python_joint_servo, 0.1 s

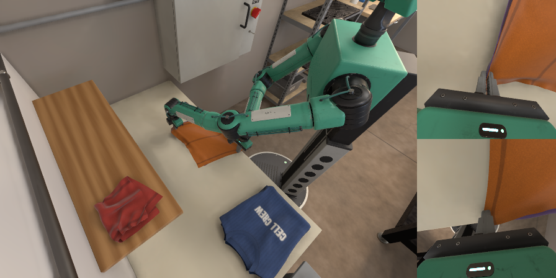R joints 40 -1 -90 86 39 -84 33, 364 156 794, 3 5 -100, 82 -57 0, 0. L joints 63 9 -79 33 75 -64 -103, 770 136 831, 8 -14 -99, -81 56 -15, 5. Torso joints 782. Base. Camera 405 824 1776, 13 -57 -81, -96 -29 5
right.servo_j([0.706, -0.017, -1.579, 1.495, 0.673, -1.465, 0.576])
right.gripper.move(0.000)
left.servo_j([1.098, 0.157, -1.372, 0.577, 1.312, -1.113, -1.790])
left.gripper.move(0.005)
torso.move(0.782)
base.move(0.000, 0.000, 0.000)

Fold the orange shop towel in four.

right.servo_j([0.700, -0.015, -1.582, 1.485, 0.674, -1.454, 0.571])
left.servo_j([1.098, 0.157, -1.369, 0.575, 1.310, -1.099, -1.794])
left.gripper.move(0.007)
